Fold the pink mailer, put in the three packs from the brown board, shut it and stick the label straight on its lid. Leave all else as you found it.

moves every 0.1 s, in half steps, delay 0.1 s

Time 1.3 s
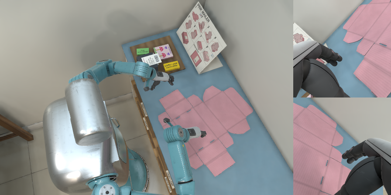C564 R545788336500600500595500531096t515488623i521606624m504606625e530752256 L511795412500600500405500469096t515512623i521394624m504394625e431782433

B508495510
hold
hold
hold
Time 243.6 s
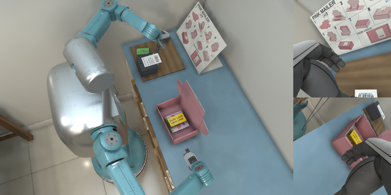C564 R545804304525597496460514590093t515492624i521601625m504601625e490737246 L511777470494600497446494416065t515494624i521413625m504413626e441733494

L492510565505458496500e491502503
L480528561504462501500e488504504
L464550560507464504500e481514507
L451568558507464507500e478522507
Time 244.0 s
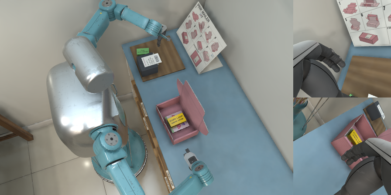C564 R545804304525597496460514590093t515492624i521601625m504601625e490737246 L507783483495600499473498404065t515494624i521413626m504413626e438734495

L441580555505468511500
L435590550505472513500
L430596542504476515500
L431596538503478517500
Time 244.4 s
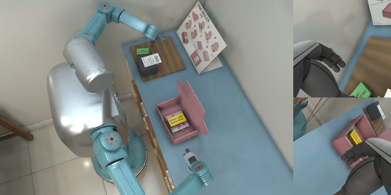C564 R545804304525597496460514590093t515492624i521601625m504601625e490737246 L493801494486599501494500400065t515494624i521413626m504413626e432741497

L430598532504482519500
L434592530504484519500
L457558517
L484520506501498503500
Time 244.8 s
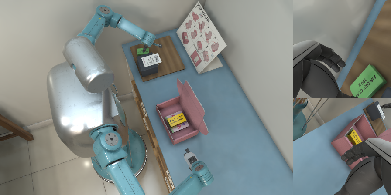C564 R545804304525597496460514590093t515492624i521601625m504601625e490737246 L480819500474597500505502400065t515494624i521413626m504413626e429747496

hold
hold
hold
hold
L502534501e513508495
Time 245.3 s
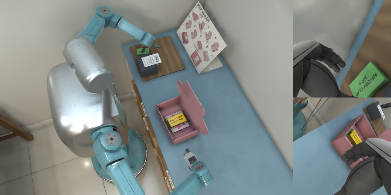C564 R545804304525597496460514590093t515492624i521601625m504601625e490737246 L480819500474597500505502400065t515494624i521413626m504413626e429747496

L503568502500498500500e522522488
L503570502
L502550501500500500500
L500524500
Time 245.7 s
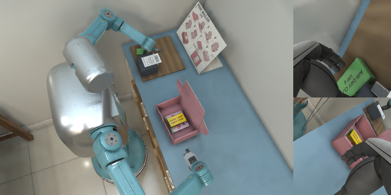C564 R545804304525597496460514590093t515492624i521601625m504601625e490737246 L480832501474597500506502400065t515494624i521413626m504413626e432752494

hold
hold
Lt500496500i500502500m500503500
Lt500491500i500508500m500508500
Lt500487500i500512500m500512500
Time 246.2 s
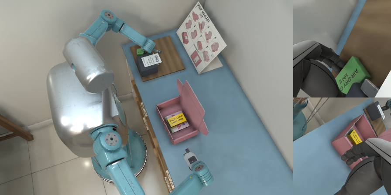C564 R545804304525597496460514590093t515492624i521601625m504601625e490737246 L480833501474597500506502400060t515490624i521415625m504416626e432752494

Lt500488500i500512500m500512500
L500502500t500498500i500504500m500501499
Lt501486498i500507499m500504498
Lt502470493i500517496m500509497
Lt504459486i499525493m500514496
